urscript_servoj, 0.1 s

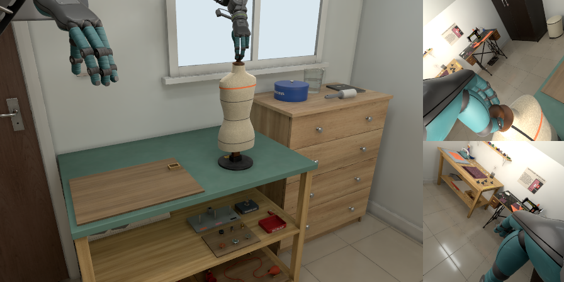R joints 14 26 -12 136 14 -109 40, 456 -232 553, 2 7 -100, 97 -25 0, 96, tips 15 -12 123, 21 106 124, 4 106 125, -13 107 122. L joints 6 105 -39 85 -26 55 84, 394 589 486, 1 1 -100, -57 82 0, 23, tips 16 -28 124, 24 -65 124, 6 -66 125, -10 -41 57. Torso joints 689. Base. Camera 896 -635 649, -42 82 -38, 89 45 -1
servoj([0.2430, 0.4538, -0.2084, 2.3804, 0.2397, -1.8970, 0.7023]) # right
rq_move(0) # right
set_thumb([0.015, -0.012, 0.123]) # right
set_index([0.021, 0.106, 0.124]) # right
set_middle([0.004, 0.106, 0.125]) # right
set_ring([-0.013, 0.107, 0.122]) # right
servoj([0.1109, 1.8277, -0.6853, 1.4837, -0.4605, 0.9677, 1.4619]) # left
rq_move(195) # left
set_thumb([0.016, -0.028, 0.124]) # left
set_index([0.024, -0.065, 0.124]) # left
set_middle([0.006, -0.066, 0.125]) # left
set_ring([-0.010, -0.041, 0.057]) # left
set_torso([0.689])
set_base([0.000, 0.000, 0.0000])

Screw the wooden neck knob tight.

servoj([0.2432, 0.4544, -0.2072, 2.3809, 0.2408, -1.8977, 0.7018]) # right
servoj([0.0603, 1.5941, -0.3734, 1.3187, -0.8046, 1.3611, 1.3510]) # left
rq_move(234) # left
set_thumb([0.015, -0.039, 0.121]) # left
set_index([0.023, -0.061, 0.123]) # left
set_middle([0.006, -0.058, 0.123]) # left
set_ring([-0.010, -0.042, 0.056]) # left
set_base([0.000, 0.000, 0.0002])
